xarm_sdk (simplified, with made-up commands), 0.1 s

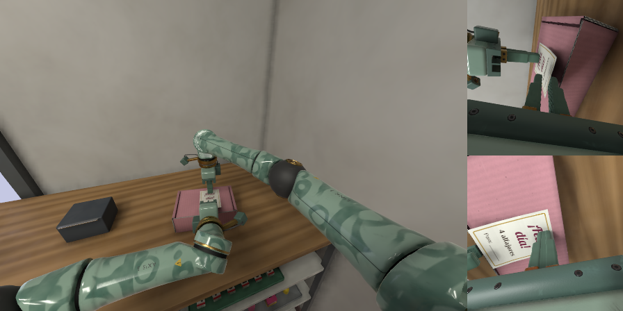R 660 -197 83, 2 -1 -100, 95 -31 3, 0. L 556 -157 95, 88 -30 -36, -34 12 -93, 12. Base. Camera 176 -44 484, 79 -42 -44, -47 -88 0
right.set_servo_cartesian([659.8, -196.8, 83.1, 178.5, 0.2, 71.6])
right.set_gripper_position(0)
left.set_servo_cartesian([556.4, -157.0, 95.0, -111.1, 0.1, -108.6])
left.set_gripper_position(93)
base.move(0.0, 0.0, 0.0)

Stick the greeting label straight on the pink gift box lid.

right.set_servo_cartesian([658.1, -196.9, 84.4, 178.6, 0.2, 72.1])
right.set_gripper_position(108)
left.set_servo_cartesian([535.9, -137.8, 106.0, -112.7, 0.1, -108.6])
left.set_gripper_position(147)
base.move(0.0, -0.1, 0.0)
